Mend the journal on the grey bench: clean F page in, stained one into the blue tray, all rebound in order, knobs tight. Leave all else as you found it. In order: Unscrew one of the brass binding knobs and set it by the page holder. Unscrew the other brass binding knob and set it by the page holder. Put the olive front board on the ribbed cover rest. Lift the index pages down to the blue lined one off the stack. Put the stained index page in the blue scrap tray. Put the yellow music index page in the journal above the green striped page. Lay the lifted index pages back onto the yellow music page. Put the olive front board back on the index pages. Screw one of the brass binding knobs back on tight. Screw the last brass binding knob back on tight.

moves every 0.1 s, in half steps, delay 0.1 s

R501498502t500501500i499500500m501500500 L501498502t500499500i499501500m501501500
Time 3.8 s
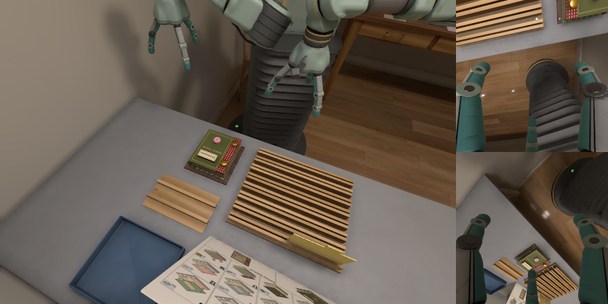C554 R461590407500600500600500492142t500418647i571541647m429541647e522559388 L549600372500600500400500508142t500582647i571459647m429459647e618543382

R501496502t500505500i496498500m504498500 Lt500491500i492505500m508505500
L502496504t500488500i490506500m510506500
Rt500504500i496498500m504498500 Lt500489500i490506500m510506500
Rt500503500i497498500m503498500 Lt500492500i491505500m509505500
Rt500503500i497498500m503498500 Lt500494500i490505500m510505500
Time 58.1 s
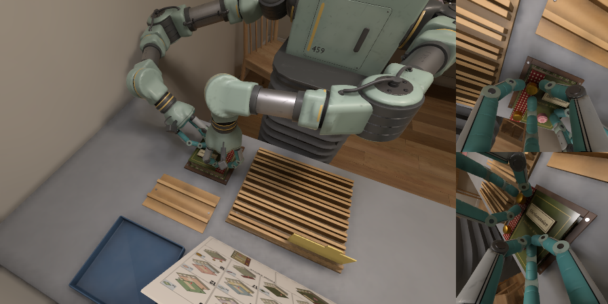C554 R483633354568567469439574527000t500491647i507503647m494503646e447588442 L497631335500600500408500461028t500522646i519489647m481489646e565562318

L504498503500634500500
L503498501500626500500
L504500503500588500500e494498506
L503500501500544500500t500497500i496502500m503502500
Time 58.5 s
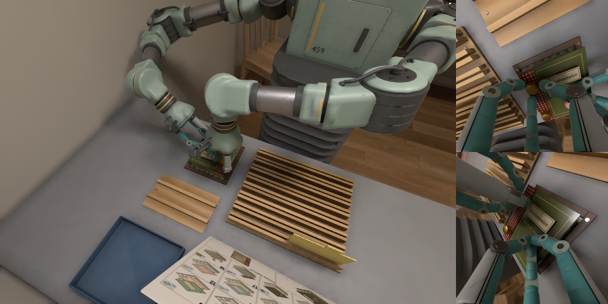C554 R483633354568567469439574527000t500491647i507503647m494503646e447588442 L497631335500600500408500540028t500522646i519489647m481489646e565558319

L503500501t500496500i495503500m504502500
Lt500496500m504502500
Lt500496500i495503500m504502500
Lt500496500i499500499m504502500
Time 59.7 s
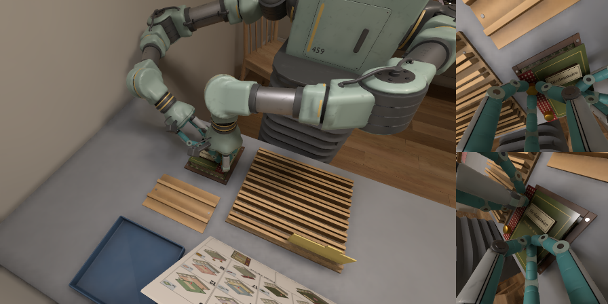C554 R483633354568567470439574527000t500491647i507503647m494503646e447588442 L497631335500600500404500528016t500516646i514493647m486492646e564559319

Re500502496 L501498502500366500500t500492496i487505494m510507494e500528500
L503498501501366502500t500491496i486506493m512508494
L503498501501366502500i485507492m513508493
L503498501500366500500t500491496
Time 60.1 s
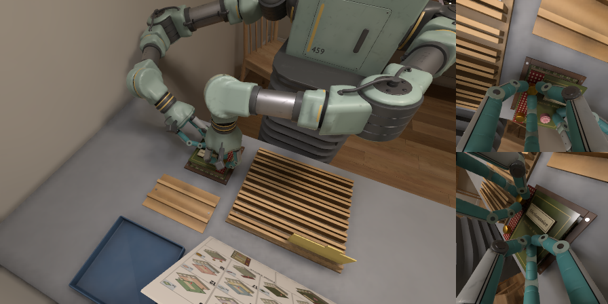C554 R483633354568567469439574527000t500491647i507503647m494503646e447588442 L497631335500600500414500450015t500516646i514493647m486492646e565562318

L501498502500366500500
L501498502500366500500
L503498501498366501500
L503498501499366503500e499532503
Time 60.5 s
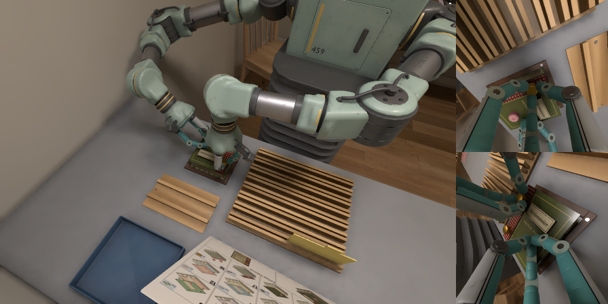C554 R483633354568567469439574527000t500491647i507503647m494503646e447588442 L497631335500600500478500403015t500516646i514493646m487492646e565566318

L503498501498366501500
L503498501501366502500
L503498501500366500500
L503498501500366500500
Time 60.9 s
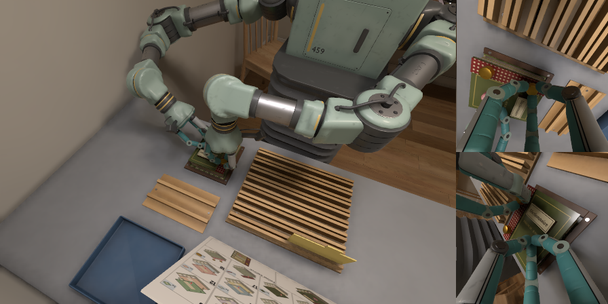C554 R483633354568567469439574527000t500491647i507503647m494503646e447588442 L497631335500600500556500417015t500516646i514493646m487493646e566571319

L503498501500366500500
L503498501498374501500
L503498501499412503500e498528508
L503498501500456500500
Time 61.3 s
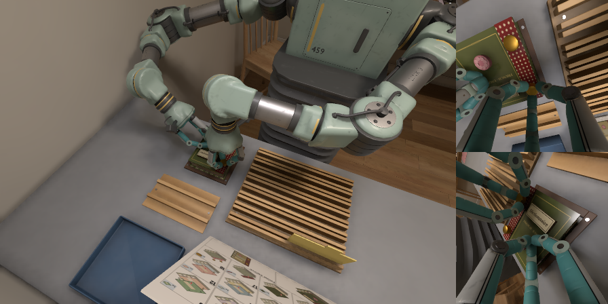C554 R483633354568567469439574527000t500491647i507503647m494503646e447588442 L497631335500600500596500474015t500516646i514493646m487493646e566576319

L503498501
L503498501500498500500i487505494m511507494
Lt500493497i489503496m509505496
hold
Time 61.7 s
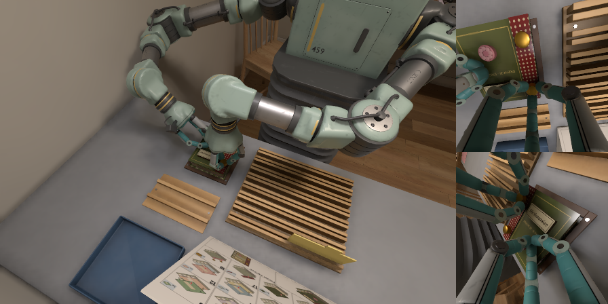C554 R483633354568567469439574527000t500491647i507503647m494503646e447588442 L497631335500600500600500493015t500516646i513493646m486493646e566578320

Li490504495
L503494501i489505495m510506495
L503490501
L503482501
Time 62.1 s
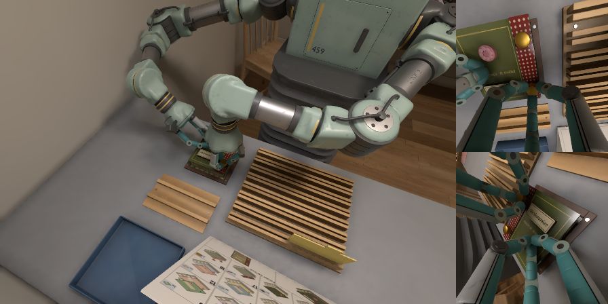C554 R483633354568567469439574527000t500491647i507503647m494503646e447588442 L497631335500600500600500493016t500516646i513492647m486493647e566578320

L503476501
L503470501
L503468501i490505495m510504495
L503476501
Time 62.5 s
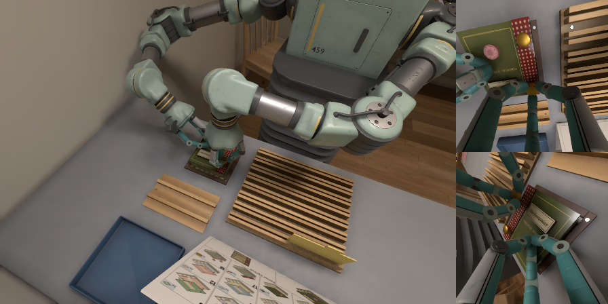C554 R483633354568567470439574527000t500491647i507503647m494503646e447588442 L497627335500600500600500493016t500516646i513492647m486493647e566575319

hold
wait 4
L503498501
Li491506495m511505495
hold
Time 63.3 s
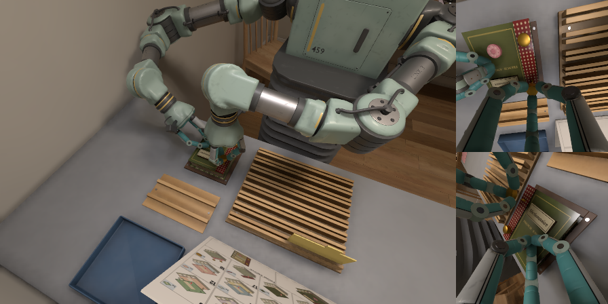C554 R483633354568567469439574527000t500491647i507503647m494503646e447588442 L497625335500600500600500493016t500516646i513492647m486492647e565573319

hold
L518498495500546500500
L533500489500594500500
L543500484500628500500
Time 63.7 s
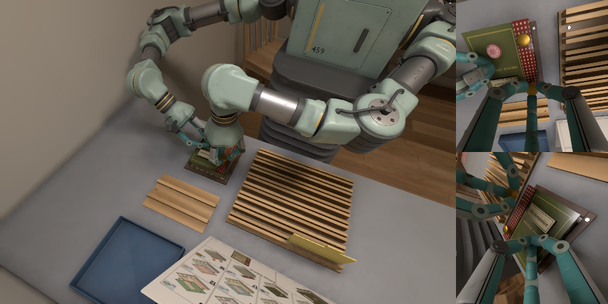C554 R483633354568567469439574527000t500491647i507503647m494503646e447588442 L497625335500600500599500488016t500516646i514493647m486492647e566573319

L545500483500634500500t500492496i488506494m511506494
L545498483500636500500t500491496i487507493m513507493
L545500483500636500500t500490495i486507492m514508492
L543500484502636499500
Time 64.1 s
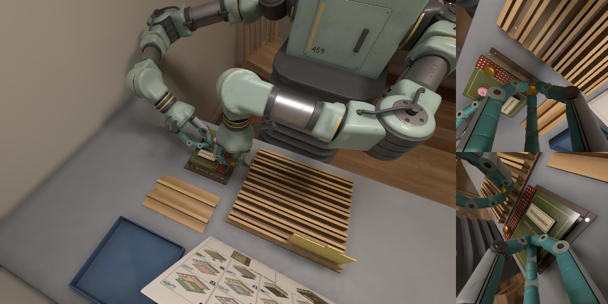C554 R483633354568567470439574527000t500491647i507503647m494503646e447588442 L504626333500600500568500427015t500516646i514493647m486492646e572569312

L543500484501636497500e532478476
L543500484500636500500
L543500484500636500500
L543506486500634500500
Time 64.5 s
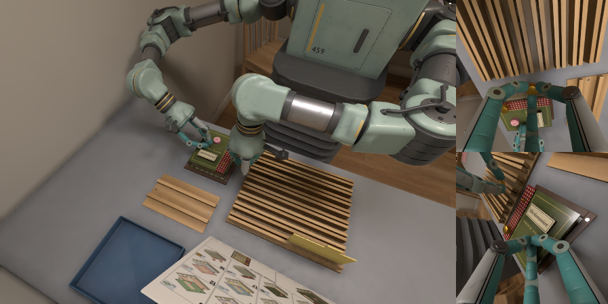C554 R483633354568567469439574527000t500491647i507503647m494503646e447588442 L512626329500600500482500402015t500515646i513492647m486492646e579564307

L538512486500634500500
L529524491500636500500
L518532495500628500500
L508530498500590500500
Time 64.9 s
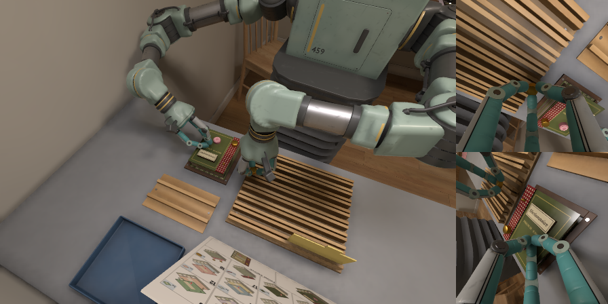C554 R483633354568567469439574527000t500491647i507503647m494503646e447588442 L518629327500600500415500447015t500515646i513492647m486492646e584560304

L503524501500546500500
L501516502
L503510501t500494497i490505495m510505495
L503504501
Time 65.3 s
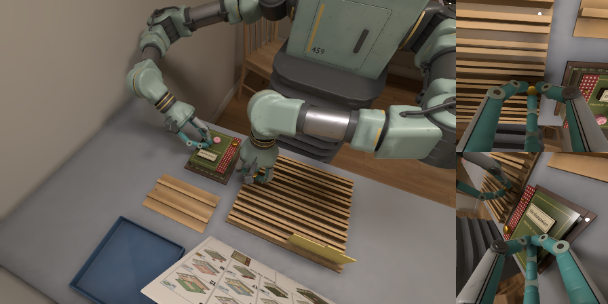C554 R483633354568567469439574527000t500491647i507503647m494503646e447588442 L519634326500600500401500485015t500515646i513492647m486492646e584560304

Lt500495498i493504497m508504497
Lt500498499i497501499m503501499
Lt500501500i501499500m500499500
Lt500502500i502499500m499499500
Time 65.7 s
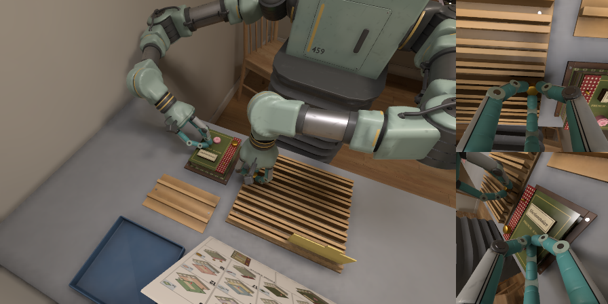C554 R483633354568567469439574527000t500491647i507503647m494503646e447588442 L519634326500600500401500484016t500516646i513493647m486492647e584561304

Lt500503500i503498500m498498500
Lt500504499i504497500m497498499
Lt500505500i507496500m496497499
Lt500506501i507495501m497498500
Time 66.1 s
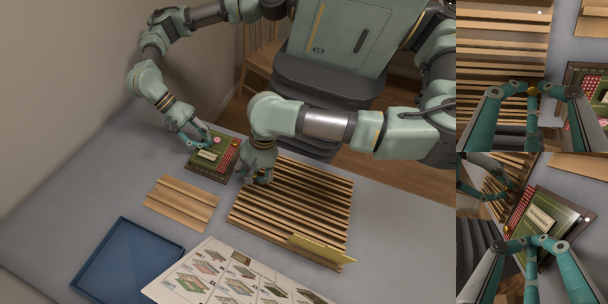C554 R483633354568567469439574527000t500491647i507503647m494503646e447588442 L519635326500600500401500484021t500519646i515492646m483491647e584561304

L503496501t500502501i507496501
L503484501
L503472501i505497501
L503474501i500500501
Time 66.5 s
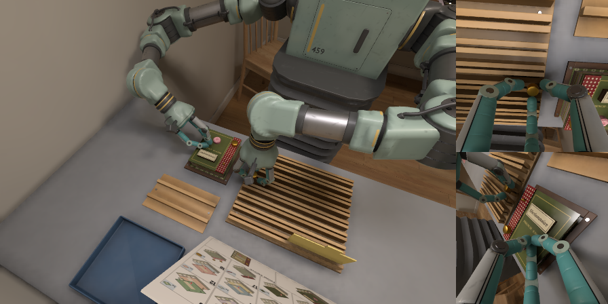C554 R483633354568567469439574527000t500491647i507503647m494503646e447588442 L519634326500600500401500484031t500524646i521488646m480489647e584561304

L503484501i498501500
hold
hold
hold
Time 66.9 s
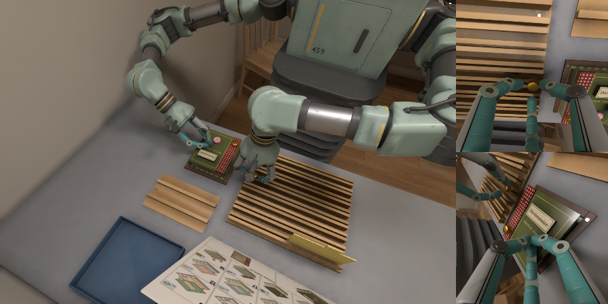C554 R483633354568567469439574527000t500491647i507503647m494503646e447588442 L519631326500600500401500484031t500523646i522488647m480489647e584559304

L500478504500546500500
L498462513500592500500
L490458528500628500500
L482472543500634500500
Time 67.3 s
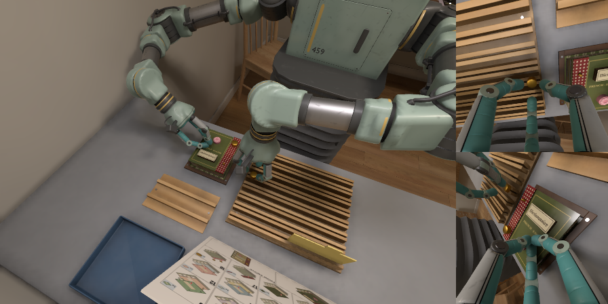C554 R483633354568567470439574527000t500491647i507503647m494503646e447588442 L518627327500600500401500517030t500523646i521488647m480489647e584555304

L476486553500636500500
L475492554500636500500e460484531
L476492556500636500500e460490531
L476494556500636500500
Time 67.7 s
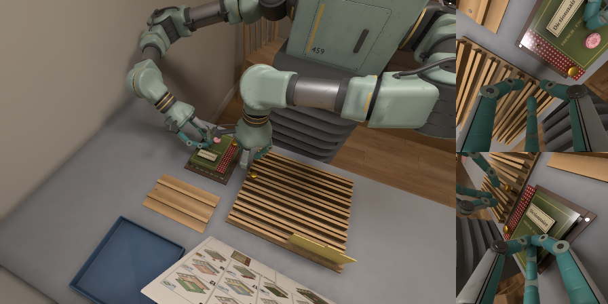C554 R483633354568567469439574527000t500491647i507502647m494503646e447588442 L514625336500600500446501584030t500523646i521488647m480489647e578549309

L476492556500636500500
L475494554500636500500
Ri496498498 L475494554500636500500
L476500553502636499500
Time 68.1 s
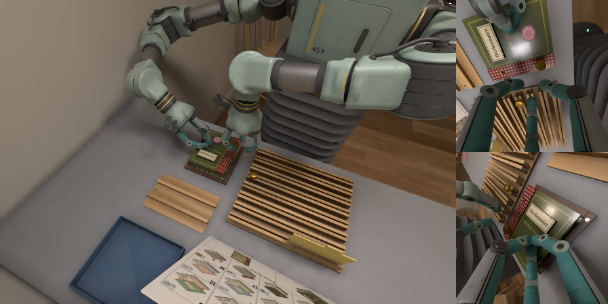C554 R483633354568567469439574527000t500491647i507503647m494503646e447588442 L509624346500600499526501597030t500523646i521488647m480489647e571546315

L482516543502636499500
L488530529500628500500
L497534515501590502500
L499528507
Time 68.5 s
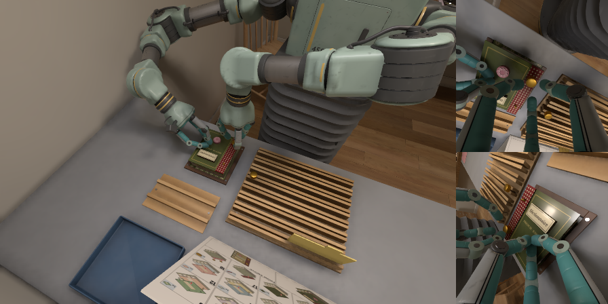C554 R483633354568567469439574527000t500491647i507502647m494503646e447588442 L505628353500600500587500549030t500523646i521488647m480489647e564545321

L503518501500512500500t500497499i495503498m505503498
L503512501t500499500i499501500m501500500
Lt500496499i496503498m505503498
Lt500501501i501499501m498499501
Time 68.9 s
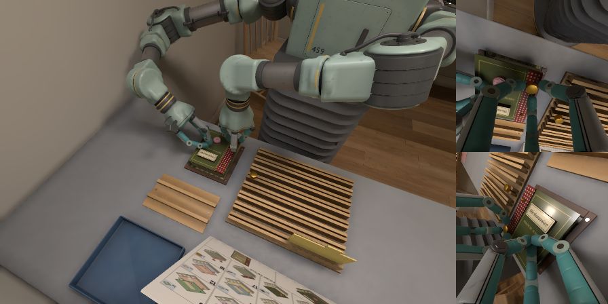C554 R483633354568567470439574527000t500491647i507503647m494503646e447588442 L505631353500600500592500538026t500522646i518490646m483490646e563548321

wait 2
L503500501
L501502502501500502500t500495500i497502500m504502500
L501504502t500494500i496503500
Lm505503500
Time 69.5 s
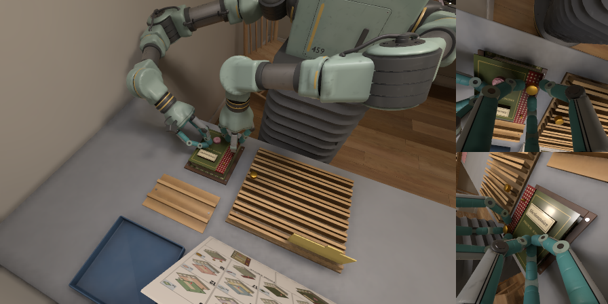C554 R483633354568567469439574527000t500491647i507503647m494503646e447588442 L505632353500600500592500539027t500522647i519489647m482489647e563548321

Lt500497500i496503500m505503500
Lt500500499i496502500m505503500
Li496502500m500500499
Lt500495498i497502498m504502498
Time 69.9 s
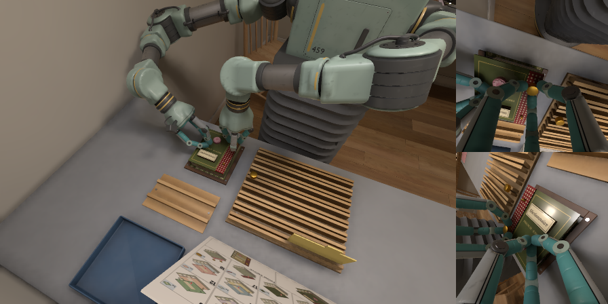C554 R483633354568567470439574527000t500491647i507503647m494503646e447588442 L505632353499600500592500538018t500519647i514492647m486492647e563549321

Lt500490496i492504495m509505495
Lt500487495i488507493m514508493
Lt500487495i487507493m515509492
L503498501500496500500t500491497i492505496m510506495
L503498501500476500500t500492497
L503498501500458500500t500491496i490506495m511507494
L503498501500462500500t500492496i491505495m510507495
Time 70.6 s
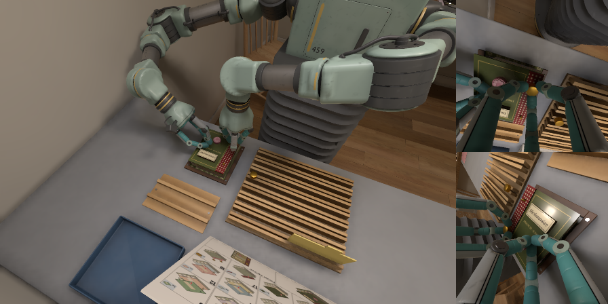C554 R483633354568567470439574527000t500491647i507503647m494503646e447588442 L505632353500600500592500540015t500516647i513493646m487492647e563549321

L503498501500478500500i490504495m509508495
Lt500491496i488504494m509510494
Lt500490495i486504493m510511493
Lt500489494i484505492m511512492
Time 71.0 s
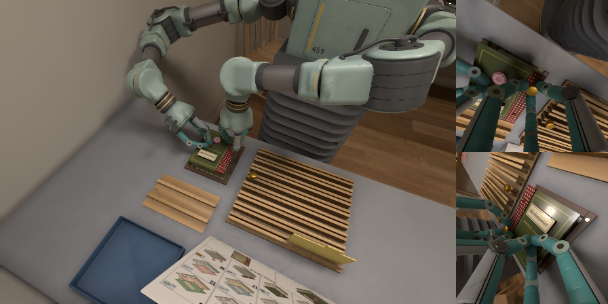C554 R483633354568567470439574527000t500491647i507503647m494503646e447588442 L505632353500600500582500557016t500516647i515494646m488491646e563549321

Lt500485493i481507490m515514490
Lt500476486i469513478m526521478
L503500501500496500500t500468478i461518466m535525466
L503500501500480500500t500468478i461518465m535526465
L503500501500462500500
L503500501501450502500i461516466
L503498501501446502500e503518494
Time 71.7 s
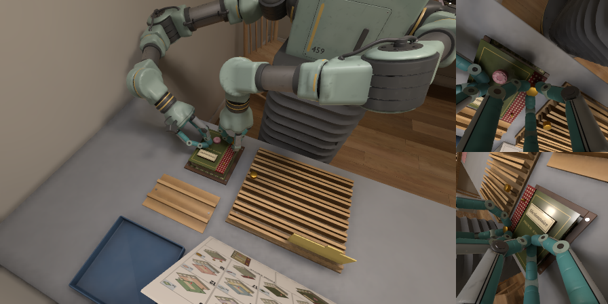C554 R483633354568567469439574527000t500491647i507503647m494503646e447588442 L505633354500600500579500562013t500515646i514496645m489490646e563550321

L503498501500444500500i461513467m532529466
L502498499500444500500i460512467m531531466
L502498499500444500500i459510467m529533466
L502498499501446502500
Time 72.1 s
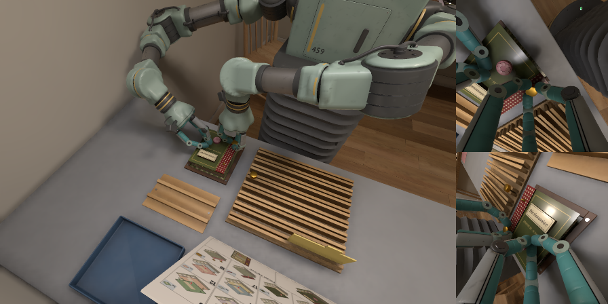C554 R483633354568567469439574527000t500491647i507502647m494503646e447588442 L505633354500600500551500586013t500514645i515500645m493487645e564552321

L502498499500462500500t501470479i458507467m527535465
hold
Lt501469479i457506467m526536465
Lt501469479i457506467m526537465
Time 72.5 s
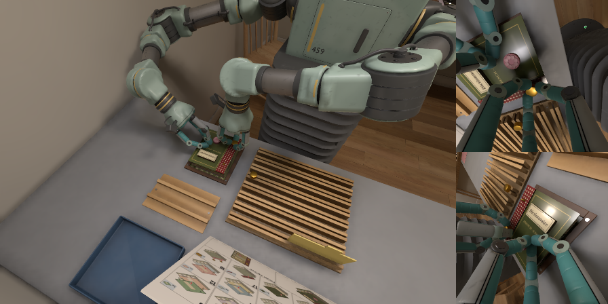C554 R483633354568567469439574527000t500491647i507502647m494503646e447588442 L505633354500600501529499596013t500514645i515500645m493487645e564553320

L503498501t501469479i457505467
Lt501469479
Lt501469479
Lt501482490i479510485m525518483
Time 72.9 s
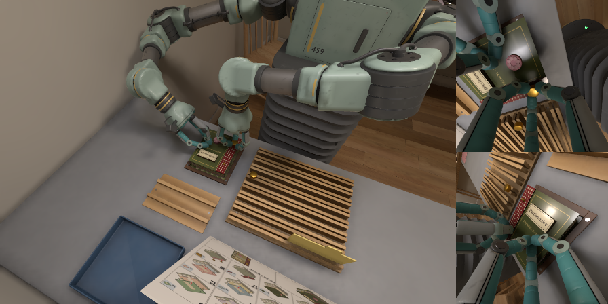C554 R483633354568567470439574527000t500491647i507502647m494502646e447588442 L505632354500600500528500596013t500515645i509492645m484493646e564553320

Lt500499500i515508507m508496499
Lt500513504i531496517m492478508
Li528493513m492480506
hold
